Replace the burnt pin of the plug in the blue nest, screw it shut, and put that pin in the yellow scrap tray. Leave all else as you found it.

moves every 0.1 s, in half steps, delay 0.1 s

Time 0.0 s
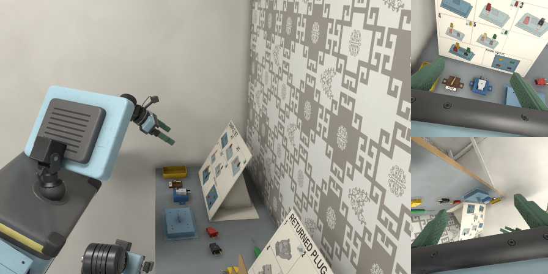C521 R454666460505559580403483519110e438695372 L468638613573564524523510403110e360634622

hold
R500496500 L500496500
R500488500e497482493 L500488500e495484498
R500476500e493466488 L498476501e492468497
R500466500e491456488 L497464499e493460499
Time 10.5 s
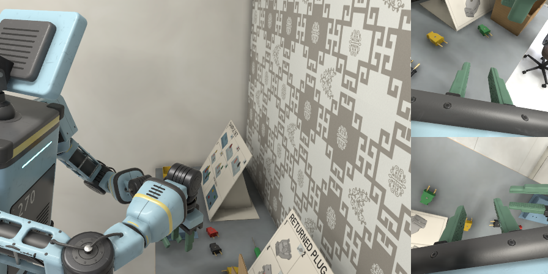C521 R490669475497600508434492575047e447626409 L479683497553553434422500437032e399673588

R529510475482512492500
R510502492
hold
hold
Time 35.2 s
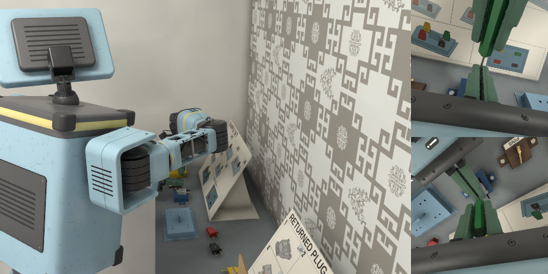C521 R477675610500600500516500599017e508609539 L478689608597521513514500401003e358686565

R500506500500392500500
R500506500500386500500
R500506500500386500500
R501506502500386500500 L500500500500500500509
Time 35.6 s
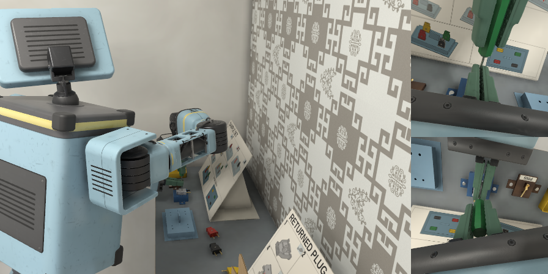C521 R477675610499600500440500580017e507610539 L478689608597521514514500401003e358686565

R501506502502386499500
R501506502502386499500
R503506501501386502500
R501506502501388502500
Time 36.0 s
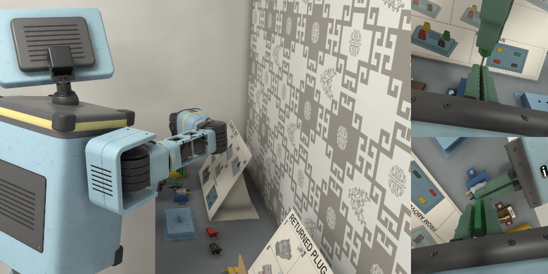C521 R477675609500600499400500496017e507610539 L478689608597521514514500401003e358686565

R501506502502388499500
R501506502502386499500
R501508504501386502500
R501508504501386502500
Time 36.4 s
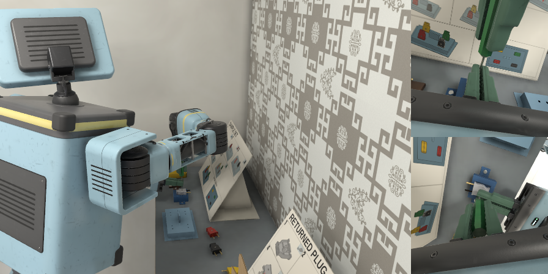C521 R477675609500600499429500430017e507610539 L478689608597521513514500401003e358686565

R499508503503386501500
R499508503503386501500
R499508503501386502500e500496500
R499508503501386502500
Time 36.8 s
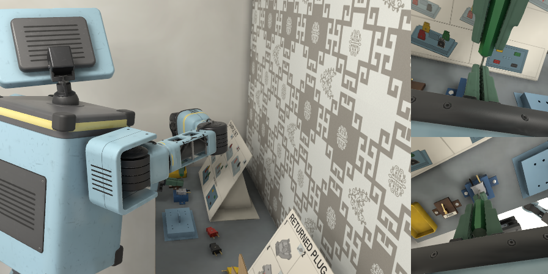C521 R477675609500600500506500400017e508611539 L478689608597521513514500401003e358686565

R499508503500386500500
R498508501500386500500
R498508501501386502500
R498508501501386502500
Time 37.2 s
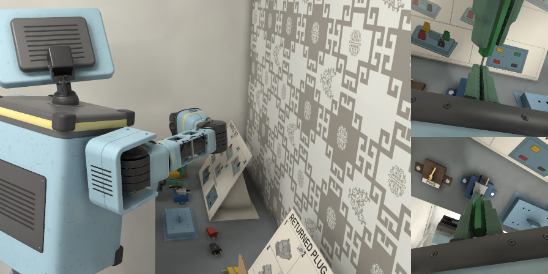C521 R477675610500600500585500448017e507610539 L478689608597521513514500401003e358686565

R498508501501386502500
R498508501498394501500
R500508500498434501500
R500508500
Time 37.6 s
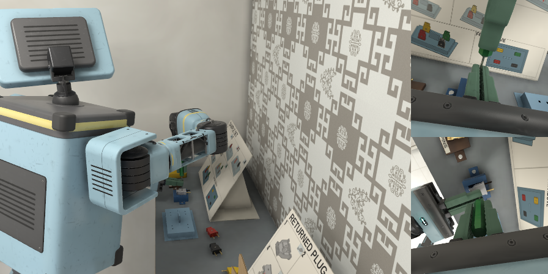C521 R477675610500600500599500515017e507610539 L478689608597521514514500401003e358686565

hold
hold
R500504500500498500500
R500502500500498500510
R500502500500500500508
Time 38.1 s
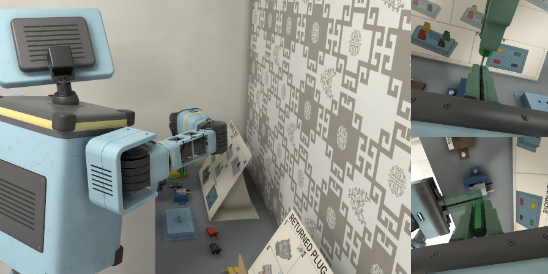C521 R477675610500600500598500518018e507610539 L478689608597521514514500401003e358686565

hold
hold
R500500500500508500500
R500500500500546500500
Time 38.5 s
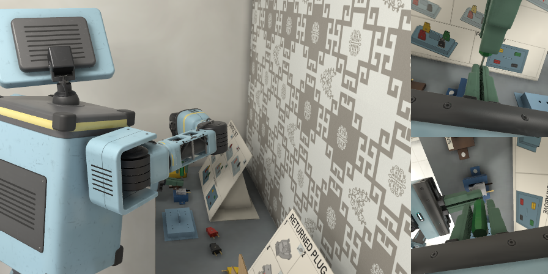C521 R477675610500600500599500516025e508610539 L478689608597521513514500401003e358686565

R500500500500588500500
R500500500500608500500
R500500500500610500500
R500502500500610500500
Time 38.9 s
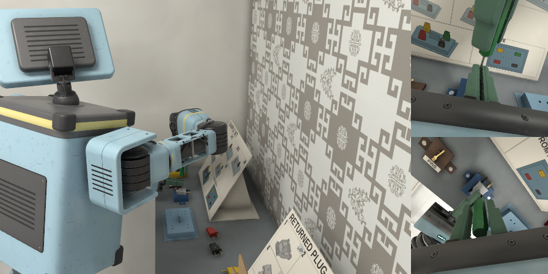C521 R477675610500600500583500444025e508611539 L478689608597521514514500401003e358686565

R500502500502612499500
R500500500501612497500e500492500
R500500500500612500500
R498500501500610500500
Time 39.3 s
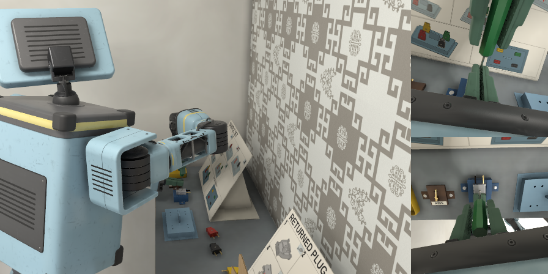C521 R477675610500600500523500403025e508610539 L478689608597521514514500401003e358686565

R500502500500610500500
R500500500500612500500
R500500500500612500500
R500502500500610500500
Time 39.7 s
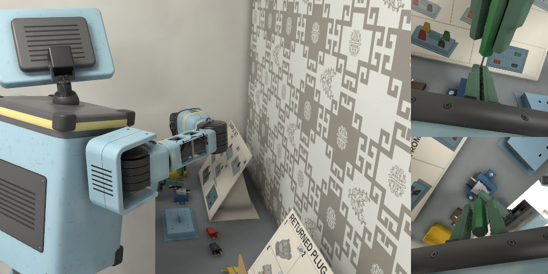C521 R477675610500600500434500425025e508610539 L478689608597521514514500401003e358686565

R500502500501610497500
R500500500501612497500
R500500500500612500500
R500500500500610500500e500494500
